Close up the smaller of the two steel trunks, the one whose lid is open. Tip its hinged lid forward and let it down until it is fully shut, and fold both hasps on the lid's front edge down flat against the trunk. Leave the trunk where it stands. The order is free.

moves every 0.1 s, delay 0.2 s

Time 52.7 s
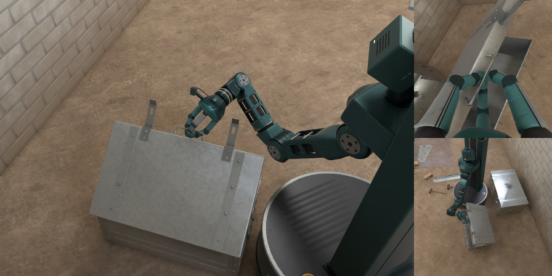C547 R488762495432562461521567571000t500495652i505503651m494503651e569763482

R508548523
R506549520502502499500
R505547517504502498500
R504544513507501496500
R503537509508501496500
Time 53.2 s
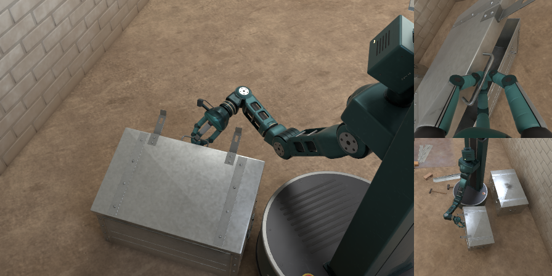C547 R492788506432563463524567570000t500495652i505503651m494503651e572762485

R502530506508502496500
R502523504507501496500
R501517503507501497500
R501512502506501498500
R501508501504501498500i465480463
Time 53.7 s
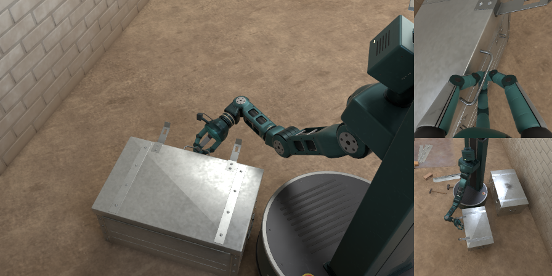C547 R493804510436572473530556578000t500495652i504503651m494503651e572762485

R500505501503500498500
R500504500503500499500
R500504500
R500503500502500499500
R501501500
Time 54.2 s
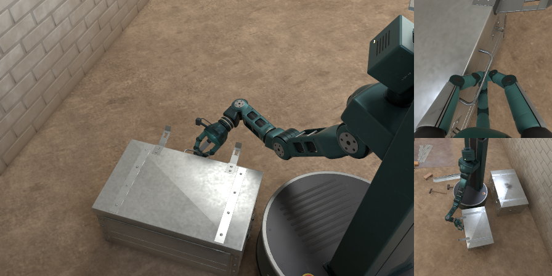C547 R493808510438575477532551580000t500495652i504503651m494503651e572763484

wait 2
R500500500
hold
R500501500t500532475i465480464
R500501501t500522483i474485476m527484475
R501501502t500502495i495497494m507496493
R502501503t500486500i511506501m490506501
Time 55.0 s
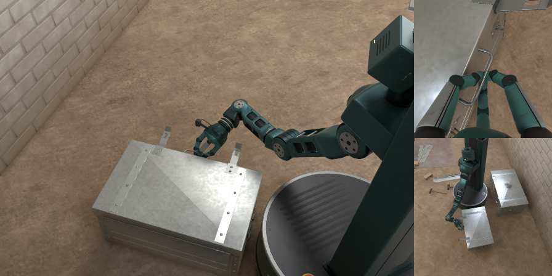C547 R494809510439576478532549581000t500495652i505503651m494503651e572763484

R503499503t500486501i513507502m488507502
R508492504
R513484506499501500500t500497501i504503502m496502501
R517476510497504500500t500495500i505503500m495503500
R519471512495508499500t500490500i509505500m491505500
